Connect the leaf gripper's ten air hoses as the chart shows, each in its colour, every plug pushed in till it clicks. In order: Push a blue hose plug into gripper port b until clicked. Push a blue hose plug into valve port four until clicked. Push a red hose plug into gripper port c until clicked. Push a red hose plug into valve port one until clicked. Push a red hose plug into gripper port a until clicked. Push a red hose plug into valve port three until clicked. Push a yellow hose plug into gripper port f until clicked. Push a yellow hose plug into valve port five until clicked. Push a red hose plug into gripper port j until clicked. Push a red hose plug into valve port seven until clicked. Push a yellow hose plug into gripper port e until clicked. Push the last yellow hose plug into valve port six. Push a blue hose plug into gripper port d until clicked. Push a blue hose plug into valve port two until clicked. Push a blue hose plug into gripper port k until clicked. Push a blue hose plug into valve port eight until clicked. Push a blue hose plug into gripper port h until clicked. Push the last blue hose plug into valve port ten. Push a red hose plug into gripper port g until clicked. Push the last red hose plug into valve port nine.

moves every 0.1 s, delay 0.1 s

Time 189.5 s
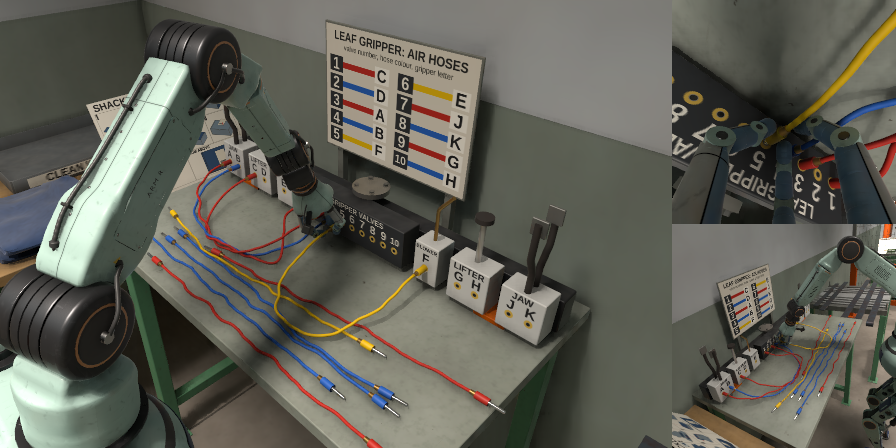C533 R498678519533589532422507562020t500482647i516509647m485509647e453561442

Rt500500499i495497500m505497500
Ri495497500m503498500
Rt500508497i492495496m509495495
R500500500t500521490i479488484m522487483
Rt500531482i469482472m533481471
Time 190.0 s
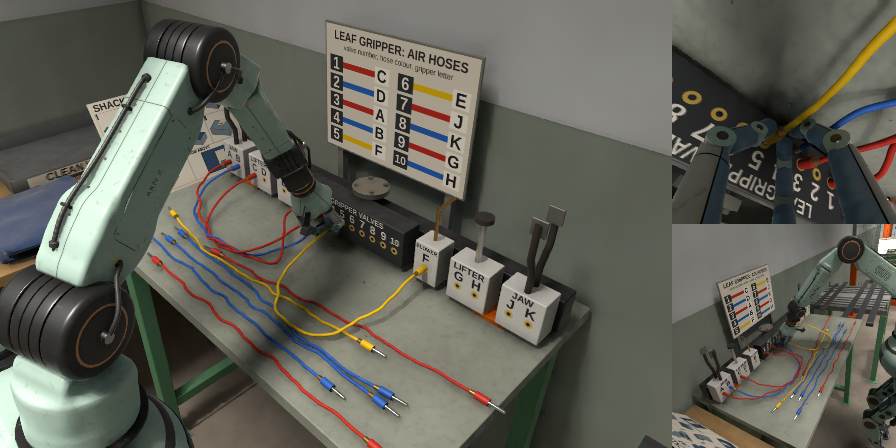C533 R498678519534588533422507562011t500483647i510507646m490507646e453561442

Rt500532479i469480469m531479469
Ri473481473m526480474
hold
Ri474482474m525480475
R500500502501500500500
R502500504502500501500
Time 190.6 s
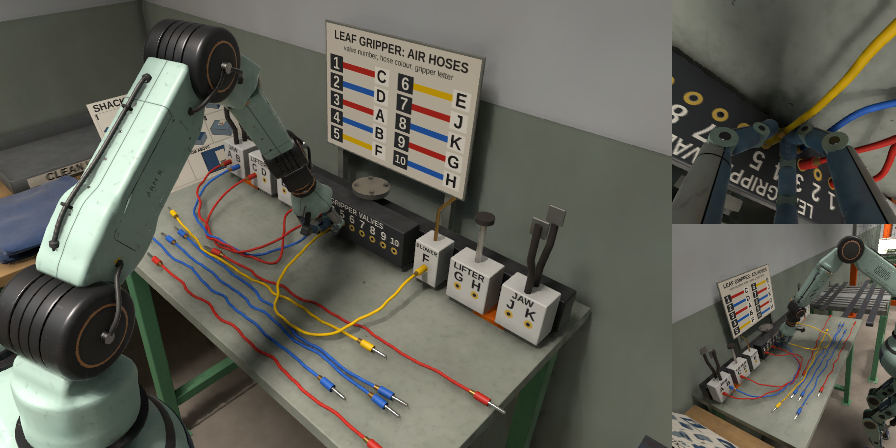C533 R498678519534588532422507562004t500484646i504506643m497507642e453561442

R505500505501501501500
R506499507501501501500
R507499509501501501500
R509500510502501501500
R510500512502501500500
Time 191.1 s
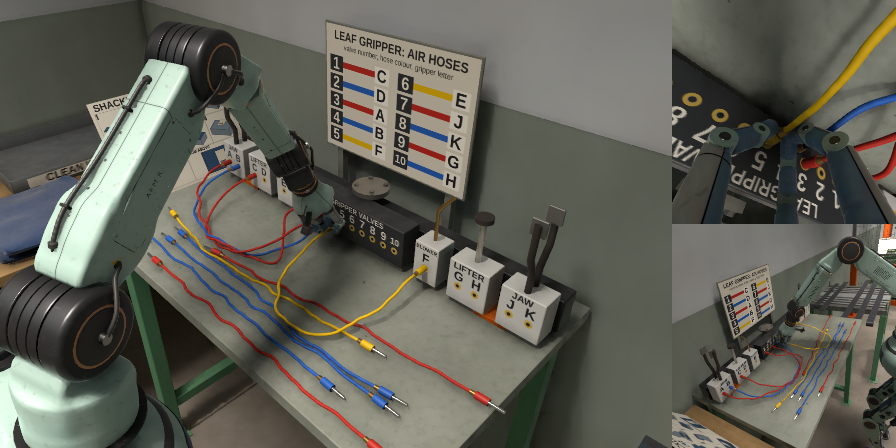C533 R499678519533589532424505565005t500485646i505506643m498507642e453562443

R510501511501501500500
R507499509
R507499508
hold
hold
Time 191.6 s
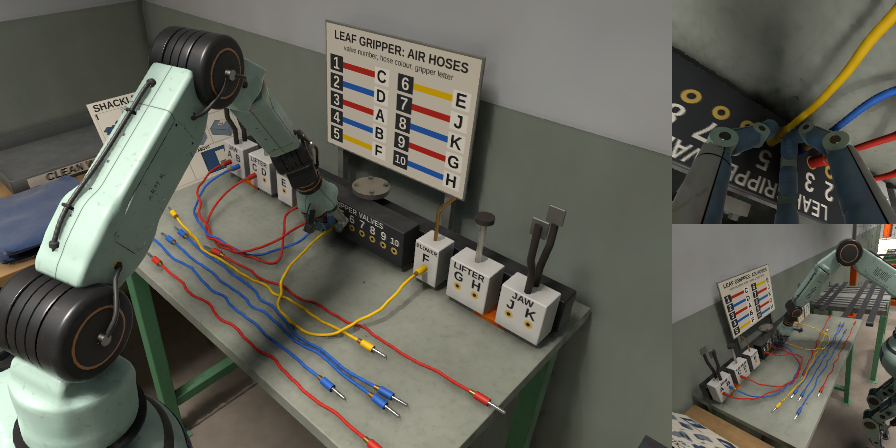C533 R501678521533589532425504566005t500485646i506506643m499507641e454563444

R501499503
R497499498
R497500498
Rt500531480m524482476
Rt500523486i481487483m516486485
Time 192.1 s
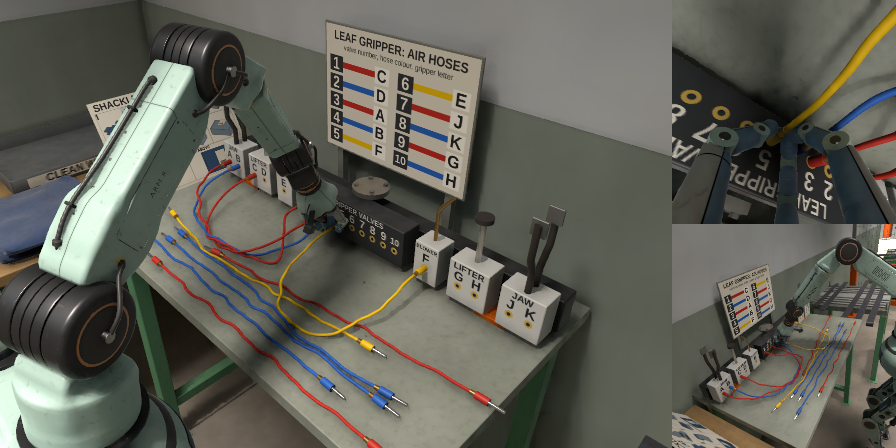C533 R501678521534588533425503566005t500484646i505506643m498507642e454562443

Rt500507495i499497497m499497498
Rt500494500i513505503m485505504
Rt500493500i516506504m482506505
R497499497t500493501i515506504m482506505
R497499497t500497501i507503502m491502503
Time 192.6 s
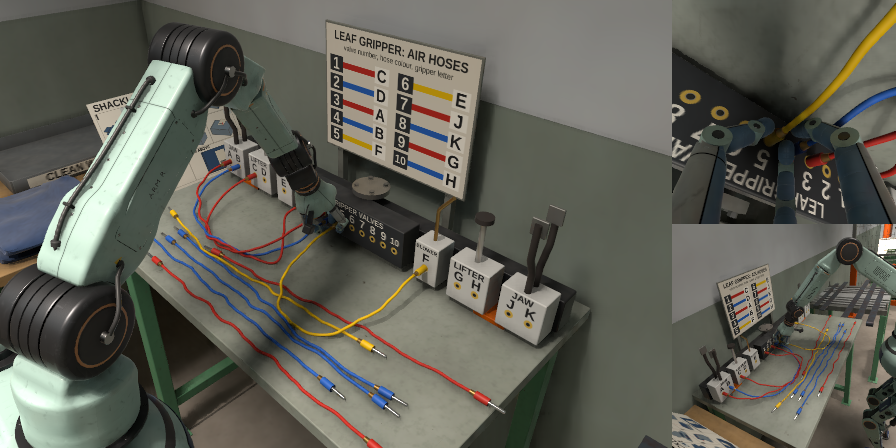C533 R500678521534588533425504566024t500478646i516510646m485511645e454562443

R497499497i504502501
R496499496t500501500m498499501
Rm501499500
Rm501499499
Ri499500500
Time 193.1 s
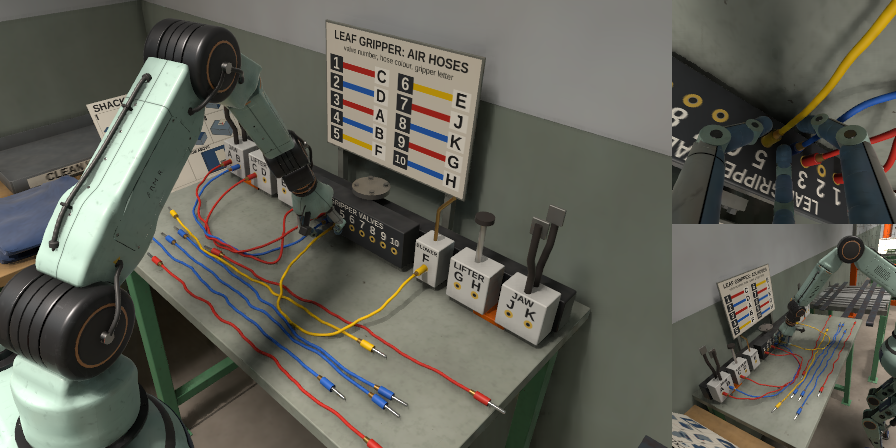C533 R499677519534588533425504566031t500477647i521512647m480512647e453560442

hold
R500498500i498499500
R497488497501500500500
R492477492
R484470485496500500500
R479469479491501502500
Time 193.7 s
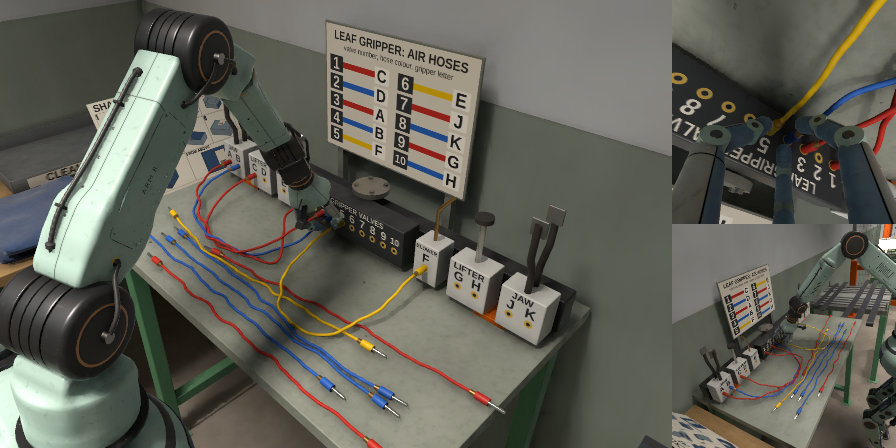C533 R496671517534588534425504566030t500477647i520511647m480511646e451556439

R477476477488502506500
R477483478486502509500
R478487479486501512500
R480490480487501514500
R481491481490501514500
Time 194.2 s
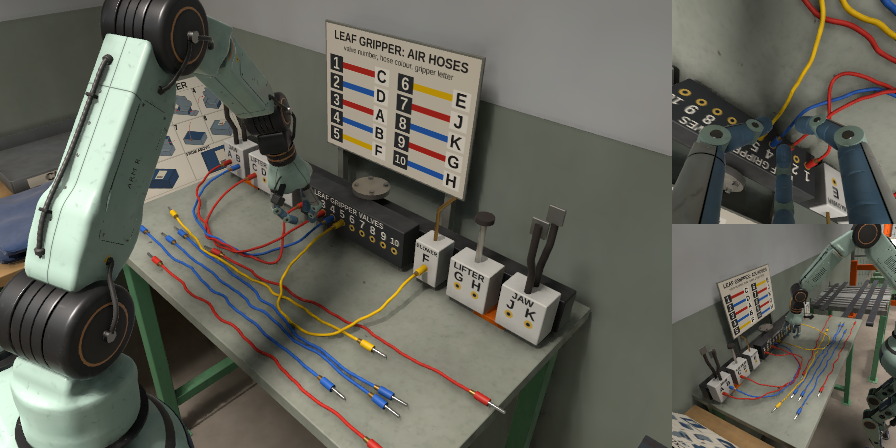C533 R484660504521597513425507566030t500477647i519511647m480511646e445548431

R483492483492500513500
R485494485494499511500
R488495489496499508500
R493497493498500505500
hold
